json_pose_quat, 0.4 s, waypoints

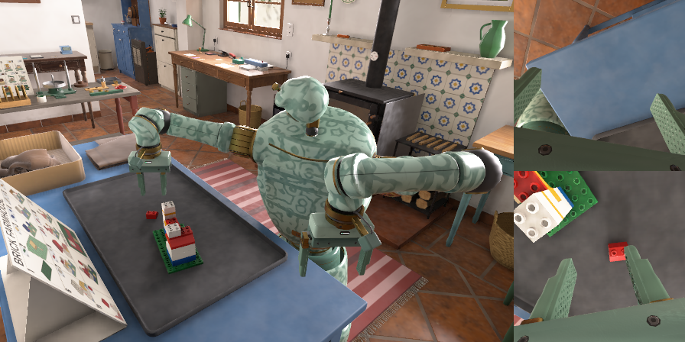R 460 -376 132, 1 0 -100, 55 -84 1, 49. L 567 196 183, 1 0 -100, 53 -85 1, 110. Base. Camera 1105 281 664, -80 -39 -46, -46 89 4
{"right": {"position": [0.460, -0.376, 0.132], "rotation": [0.003, 0.959, 0.285, 0.005], "gripper": 0.049}, "left": {"position": [0.567, 0.196, 0.183], "rotation": [0.004, 0.961, 0.278, 0.004], "gripper": 0.110}, "base": [0.000, 0.000, 0.000]}

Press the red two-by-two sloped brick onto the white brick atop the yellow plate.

{"right": {"position": [0.433, -0.420, 0.055], "rotation": [0.002, 0.973, 0.229, 0.005]}, "left": {"position": [0.567, 0.196, 0.182]}}
